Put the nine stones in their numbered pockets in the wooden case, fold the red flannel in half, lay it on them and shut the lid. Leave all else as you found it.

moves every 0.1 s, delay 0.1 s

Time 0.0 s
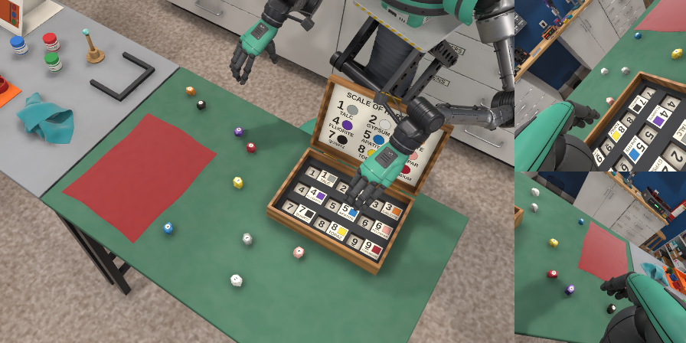C557 R494739489501600501422501437096t515488623i521606624m504606625r487607622l472604602e531742569 L558743398501600500578499562096t515512623i521394624m504394625r487393622l472396602e651723442

hold
L500492500500502500500
L500481499500505500500
L499470496500508500500
L498463492500509501500
L498463492500510501500
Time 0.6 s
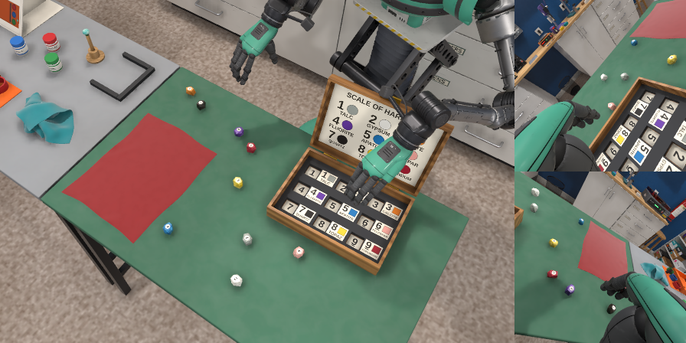C557 R494740489501600501422501438096t515488623i521606624m504606625r487607622l472604602e531742569 L557735397501600500583499556096t515512623i521394624m504394625r487393622l472396602e650721439

L499468493499509500500
L499480496500506500500
L499491498
L500498500
hold
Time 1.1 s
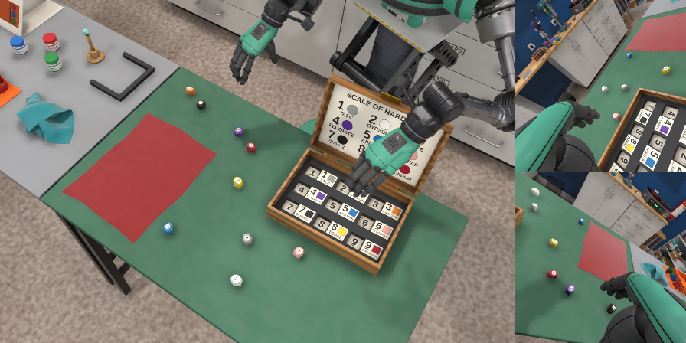C557 R494740489501600501422501437096t515488623i521606624m504606625r487607622l472604602e531742569 L557724395500600500588500547096t515512623i521394624m504394625r487393622l472396602e646715434

hold
B501500501
B504500508
B511500520
B519500534
B526500547
B532500558
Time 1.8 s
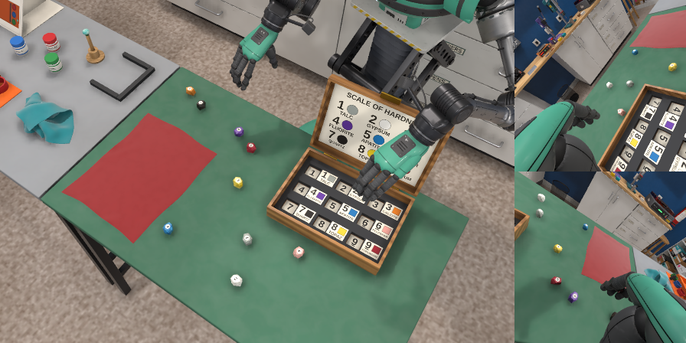C557 R494739481500600500425500434096t515488623i521606624m504606625r487607622l472604602e527742563 L562723391500600500586500552096t515512623i521394624m504394625r487393622l472396602e649715434

B537501567
B541501573
B543501577
B543501578
B541502575
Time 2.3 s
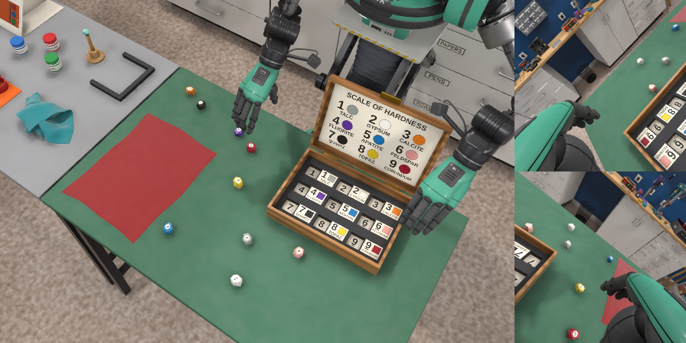C557 R497740445500600501443501418096t515488623i521606624m504606625r487607622l472604602e510742532 L584724372500600500571500570096t515512623i521394624m504394625r487393622l472396602e659715435

B538501570
B534501562
B529500552
B522500539
B514499526
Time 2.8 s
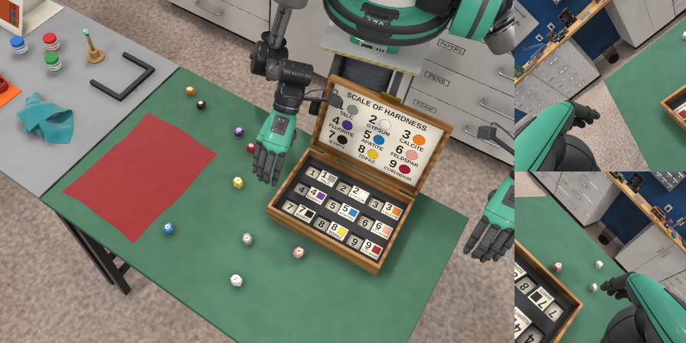C557 R508740411500600501463501407096t515488623i521606624m504606625r487607622l472604602e501742499 L610724360500600500553500585096t515512623i521394624m504394625r487393622l472396602e668715439

hold
hold
hold
hold
hold
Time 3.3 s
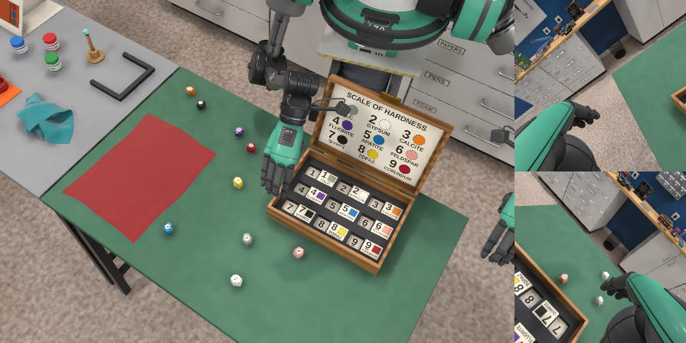C557 R512739405500600501468501405096t515488623i521606624m504606625r487607622l472604602e500742492 L615723359500600500549500587096t515512623i521394624m504394625r487393622l472396602e670715440

hold
hold
hold
hold
Rr500499500
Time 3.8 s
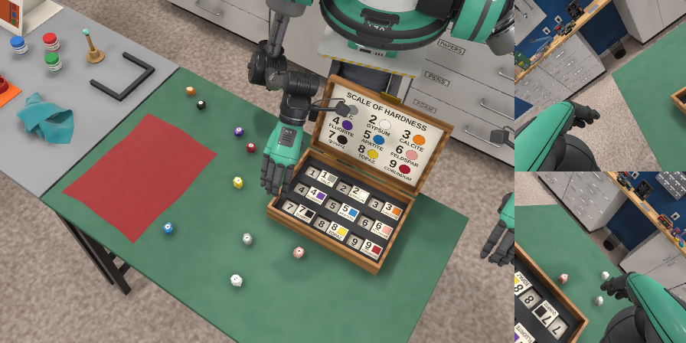C557 R511740405500600501467501405096t515488623i521606624m504606625r487607622l472604602e500742493 L615724359500600500549500587096t515512623i521394624m504394625r487393622l472396602e670715440

Ri501500500m501500500r500480501l501492504
Ri502500500m502500500r501448487l503463506
Ri502500500r502439457l507440486
Rr502461448l506449460
Rr502488463l507477456
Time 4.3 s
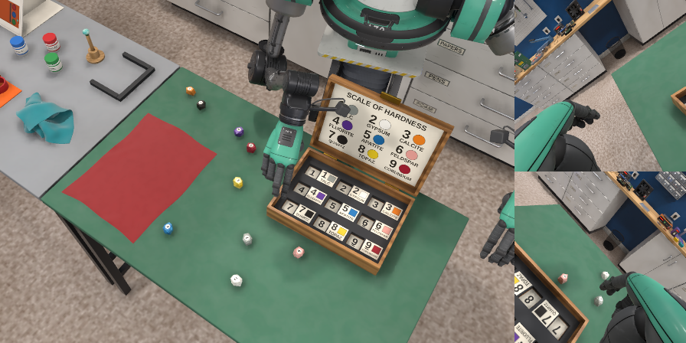C557 R511740405500600501467501405096t515488623i523605624m506606625r489552604l473562606e500742493 L615724359500600500549500587096t515512623i521394624m504394625r487393622l472396602e670715440

Rr501499489l501496476
Rr500500498l500500492
R499500499500499500500t500502501i500494501m500497500r500500497l500501495
R495498496500496500500t500508501i500489501m500492500e489496498
R490498492500491500500t500511501i500486500m500488500e484494497
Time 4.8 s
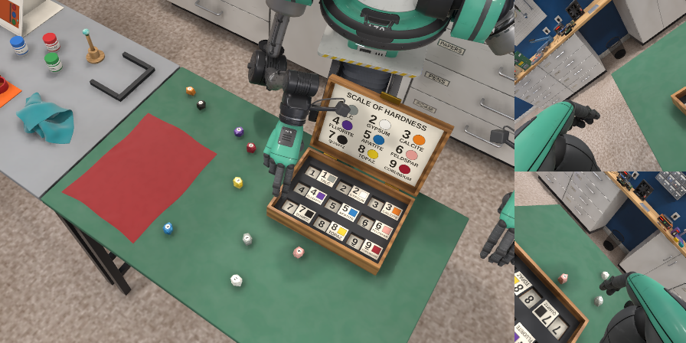C557 R511740405500600501468501405096t515488623i523603625m506606625r490540568l479539562e500742493 L615724359500600500549500587096t515512623i521394624m504394625r487393622l472396602e670715440

R486503489500486500500t500513501i501488500m500488500
R485509488500482500500t500512500i501488500m500488500
R485513488499481500500t500512500i500488500m500488500
R486515488499480500500t500511500i500495500m500488500
R486516489499480500500t500504500i500496500m500495500
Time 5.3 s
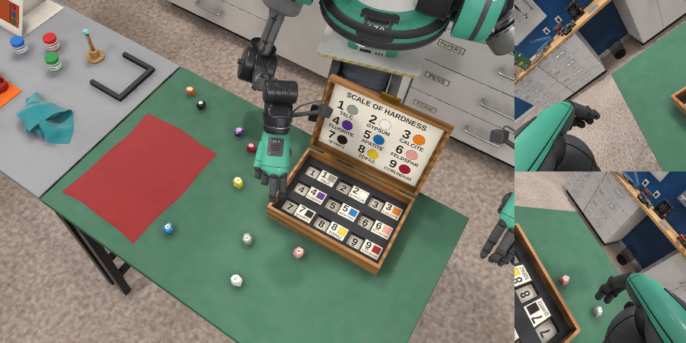C557 R505742400500600501492501400062t515507624i524582625m506586625r490540566l479539560e492739493 L615724359500600500549500587096t515512623i521394624m504394625r487393622l472396602e670715440

R486516489500480500500t500503500m500495500
R486516489500481500500t500503500
R487516489500481500500t500504500i500499500
R486516489499481499500i500497500m500498500
R486516489499481499500t500510499i499494500m500495499r500501498l500500498
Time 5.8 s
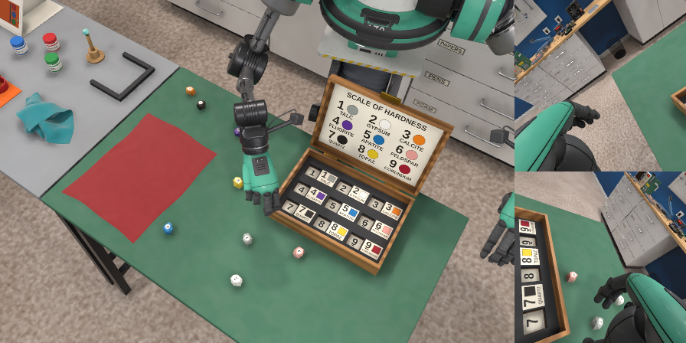C557 R498751394499600501526501404048t515515625i524578625m506578625r490540566l479539560e486736492 L615724359500600500549500587096t515512623i521394624m504394625r487393622l472396602e670715440

R486516490499481500500t500501500i500501500m501500500r500501500l500499500
R487516490499481500500i500502500
R486516489500480500500r500500501l500500501
R486516489500480500500i500501500m500501500
R486516489500480500500t500499500
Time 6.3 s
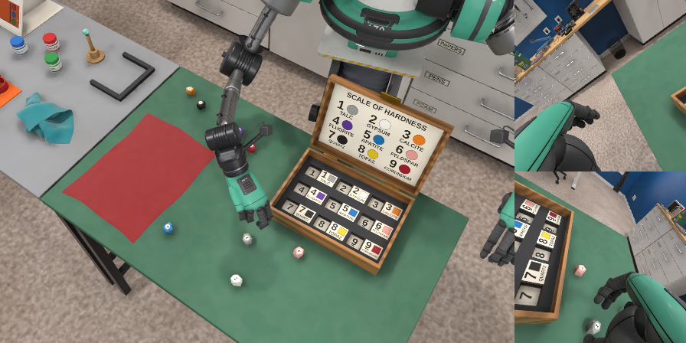C557 R491759389500600500557500418044t515517625i524577625m507577625r490541566l479539560e482731487 L615724359500600500549500587096t515512623i521394624m504394625r487393622l472396602e670715440

R486515490500481500500
R488512491499484500500
R491510493499487500500
R495506497
hold
